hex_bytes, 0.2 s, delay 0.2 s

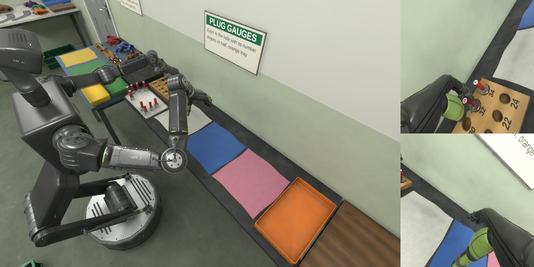R -23 616 701, 0 100 0, 77 0 64, 96, tips 15 -12 123, 21 106 124, 4 106 125, -13 107 122, -28 104 102. L -175 724 1060, 3 100 1, -98 3 -18, 6, tips 16 -35 124, 24 -53 125, 5 -60 125, -10 -43 56, -22 -42 51. Base. Camera 794, -1 75 66, 100 1 0

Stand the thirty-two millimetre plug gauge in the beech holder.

800800800800800800000800800800800800800800800800800800800800800800800800800800800800B067F98298007FF7AF7FF8057E47FF80180B82C80480A824800800800
